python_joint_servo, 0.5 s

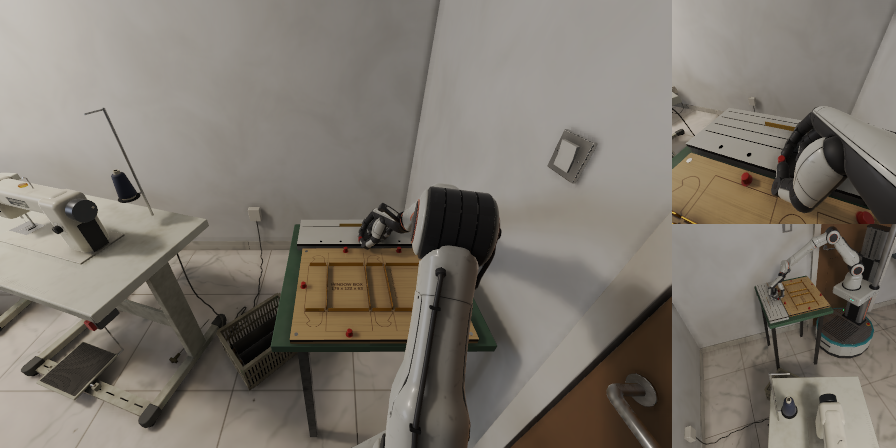R joints 38 35 92 55 47 -65, 708 -264 829, 22 53 -82, 92 -39 0, 0, tips 24 50 154, 26 80 157, 9 62 96, -14 59 85, -30 57 77. Torso joints 390. Base. Head -23 36. Camera 22 121 1473, 75 -31 -59, -39 -92 0
arm.servo_j([0.669, 0.614, 1.599, 0.957, 0.828, -1.135])
arm.gripper.move(0.000)
arm.move_thumb(0.024, 0.050, 0.154)
arm.move_index(0.026, 0.080, 0.157)
arm.move_middle(0.009, 0.062, 0.096)
arm.move_ring(-0.014, 0.059, 0.085)
arm.move_little(-0.030, 0.057, 0.077)
torso.move(0.390)
base.move(0.000, 0.000, 0.000)
head.move(-0.400, 0.627)

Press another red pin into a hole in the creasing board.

arm.gripper.move(0.006)
arm.move_thumb(0.024, 0.045, 0.154)
arm.move_index(0.026, 0.085, 0.157)
arm.move_middle(0.009, 0.063, 0.096)
